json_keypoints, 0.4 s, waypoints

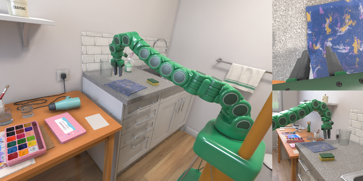R 851 201 985, 5 -20 -98, -97 -25 0, 36. Camera 0 903 1340, 62 -68 -40, -69 -71 13
{"arm": {"points": [844.5, 225.1, 1102.0, 877.9, 208.2, 984.6, 823.6, 193.9, 984.6]}}

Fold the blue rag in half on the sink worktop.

{"arm": {"points": [872.1, 123.4, 1080.3, 898.3, 127.2, 960.3, 845.9, 118.4, 960.4]}}
